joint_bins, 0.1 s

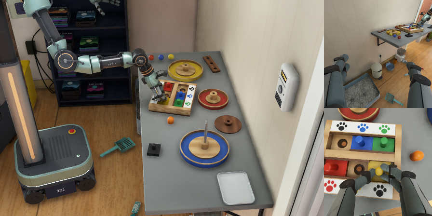R joints 11 34 79 24 -66 109, 562 -515 55, 41 -19 -89, -40 -92 1, 8, tips 0 -13 145, 12 14 147, -12 12 146. L joints -8 44 85 119 -52 -4, 516 335 138, 61 -72 -34, -78 -62 -8, 126, tips 0 75 145, 12 -74 147, -12 -74 147. Torso joints 824. Base. Camera 54 -1945 1213, 26 73 -63, 94 -33 0

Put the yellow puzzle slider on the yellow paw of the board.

130 124 128 124 126 128 0 128 128 128 128 128 128 128 128 128 128 128 128 128 128 128 255 128 128 128 128 128 128 128 128 128 128 128 128 128
